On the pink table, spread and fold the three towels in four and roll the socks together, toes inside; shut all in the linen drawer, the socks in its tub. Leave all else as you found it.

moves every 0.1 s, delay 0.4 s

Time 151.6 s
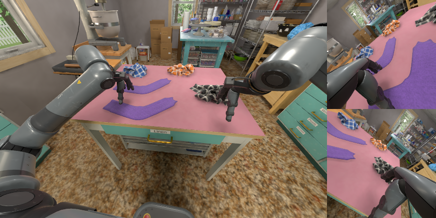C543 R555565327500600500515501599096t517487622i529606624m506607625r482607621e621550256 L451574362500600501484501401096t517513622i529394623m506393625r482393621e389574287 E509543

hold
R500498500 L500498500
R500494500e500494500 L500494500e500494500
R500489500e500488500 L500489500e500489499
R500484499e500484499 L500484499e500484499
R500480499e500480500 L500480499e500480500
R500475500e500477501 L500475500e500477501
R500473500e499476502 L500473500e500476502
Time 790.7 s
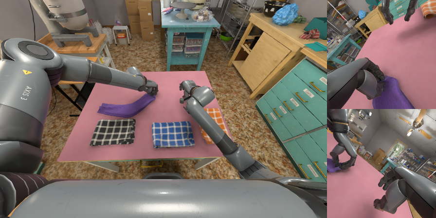C554 R527618371488593536485463592036t517521623i526572625m506573625r485573621e581611258 L479637383495600495427493431000t518456619i525441622m506437622r486437621e419535312 E500554

L498503498t503481491i499516494m500506498r500503500
L497503497i499517493m500506498
Lt504480490m500506498r500502500
L497503497i499518493m500507498
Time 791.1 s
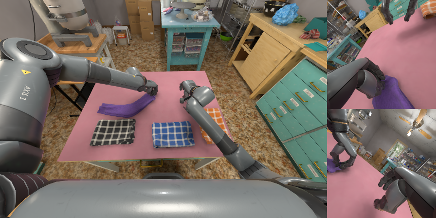C554 R527618371488593536485463592036t517521623i526572625m506573625r485573621e581611258 L478636383495600496428494431000t517454619i525441623m506440623r486441621e419534312 E500554

Lr500501500
Lt504480489i498519493r500501500
Lt504479489m500508497r500502500
Li498519492
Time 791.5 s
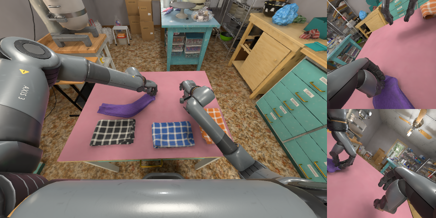C554 R527618371488593536485463592036t517521623i526572625m506573625r485573621e581611258 L478636383496600496428494431000t517453619i525440624m506441623r487443621e418534311 E500554

Li498519492
hold
Li498520492
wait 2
L498501498t504478488m500508496r500501500
L498498498500500500500
L498493499501500498500t504477488
L498488500503500497500e488497495
L498485499505500496500e482498492
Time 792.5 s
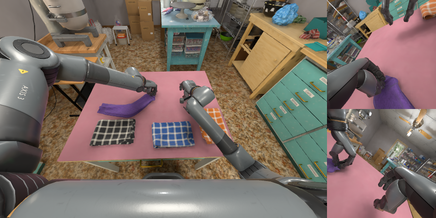C554 R527618371488593536485463592036t517521623i526572625m506573625r485573621e581611258 L478636382496600496428494431000t517454620i525441624m506441624r487446621e418534311 E500554

L497485497505500494500m500509497e479502491
L497488496506500493500e475507488
L496491495506500493500i498521491m500509496e472517486
L497494494506501493500r500501500e473522485
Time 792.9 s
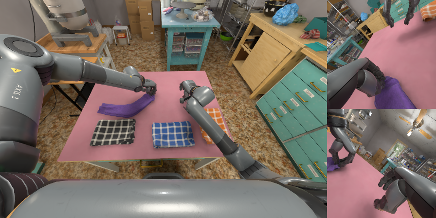C554 R527618371488593536485463592036t517521623i526572625m506573625r485573621e581611258 L477632382499600499427498431000t517454620i525441625m506441624r487446621e413532309 E500554

L496496496505500494500e476522485
L497497497504500495500t504476487m500509496e482518488
L498499498503500497500
L500500499501500498500
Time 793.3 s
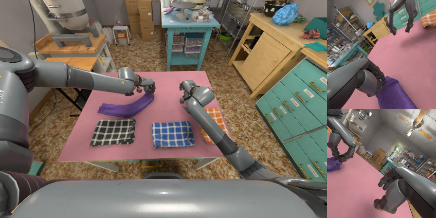C554 R527618371488593536485463592036t517521623i526572625m506573625r485573621e581611258 L476627381508599508428511432000t517454620i525441625m506442624r487447621e401538303 E500554

hold
L500500500
hold
hold
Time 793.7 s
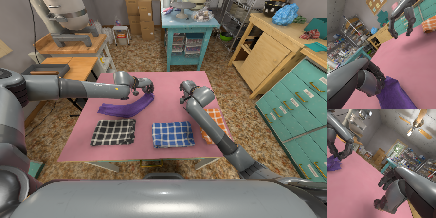C554 R527618371488593536485463592036t517521623i526572625m506573625r485573621e581611258 L475626380514598513429519433000t517454620i525441625m506442624r487447621e396544299 E500554

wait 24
L499499498501500499500
L498498497503500497500
L496499496504500495500
L495498495505500494500
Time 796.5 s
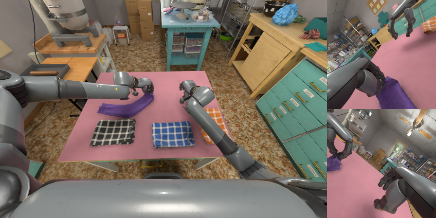C554 R527618371488593536485463592036t517521623i526572625m506573625r485573621e581611258 L475626380515598513429520433000t517454620i525441625m506442624r487447621e396544299 E500554

L494498494506500494500
L493499493507500493500
L492500492507500492500
L492501492507500492500
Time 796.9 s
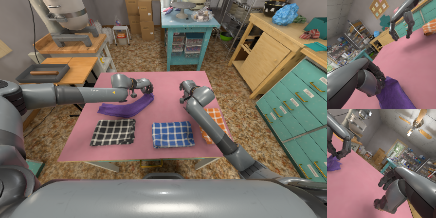C554 R527618371488593536485463592036t517521623i526572625m506573625r485573621e581611258 L473625378521596519430528434000t517454620i525441625m506442624r487447621e391551294 E500554

L491502492507500492500
L491503491507500492500
L492504490507500493500
L491505490507500493500
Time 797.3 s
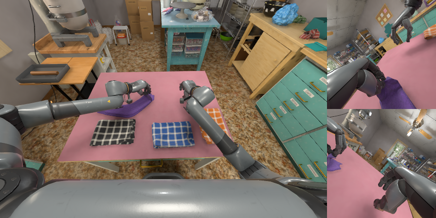C554 R527618371488593536485463592036t517521623i526572625m506573625r485573621e581611258 L470624376531591529434542438000t517453620i525441625m506442624r487447621e385564283 E500554

L490507490507500492500
L490509490506500493500
L492510492505500494500
L495510494504500496500
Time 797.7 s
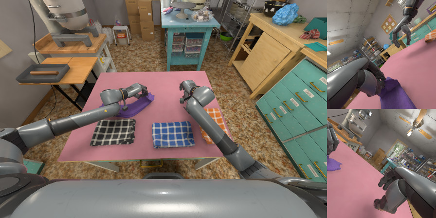C554 R527618371488593536485463592036t517521623i526572625m506573625r485573621e581611258 L466626372540583538439555443000t517453620i525441625m506441624r487447621e383576271 E500554

L496509496503500498500
L497506498501500498500
hold
L500501499500500500500
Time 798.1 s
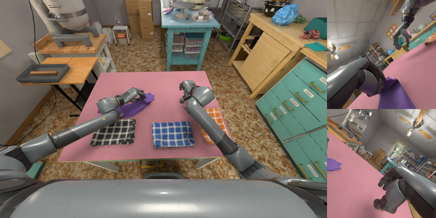C554 R527618371488593536485463592036t517521623i526572625m506573625r485573621e581611258 L463629368547576544445565448000t516453620i525441625m506441624r487447621e384584263 E500554

hold
hold
L501499500t505477488
L501498501t503485493i499516494m500507497r500498500
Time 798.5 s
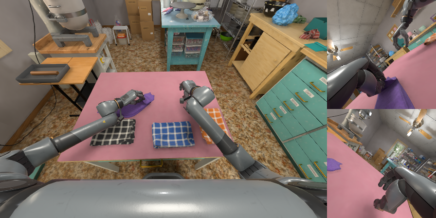C554 R527618371488593536485463592036t517521623i526572625m506573625r485573621e581611258 L462631368548575545446566448000t516453620i525441625m506441624r487447621e384586261 E500554

L501498501t501501500i500506498m500502499r500495500
L501498500t500511503i500500499m500499500r499493500
L501498500t500516503i500496499m500496500r499492500
L500498501t500514503i500497500m500497500r500496500
L500498501t500511501i501493500m500495500r499494500
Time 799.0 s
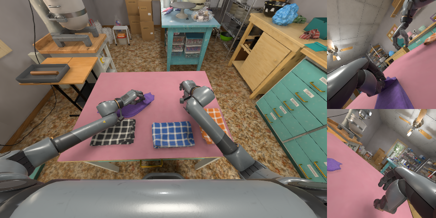C554 R527618371488593536485463592036t517521623i526572625m506573625r485573621e581611258 L462631368548575545446566448000t517454620i525441625m506441624r487446621e384585262 E500554

L500498500t500503500i500497500m500497500r500497500
L499496498499500501500t500503500i500495500m500496500r500495500
L497495497497500503500
L497493498495500505500t500504500i500496500m500496500r500496500
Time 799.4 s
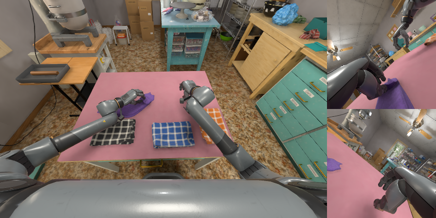C554 R527618371488593536485463592036t517521623i526572625m506573625r485573621e581611258 L462630368548575545446566448014t517469624i525439624m506438624r486439621e384585262 E500554

L499492500494500506500
L503490503493500507500t500503500i500498500m500497500r500497500
L506489507492500509500t500502500i500498500m500497500
L508489510492501509500m500498500r500498500
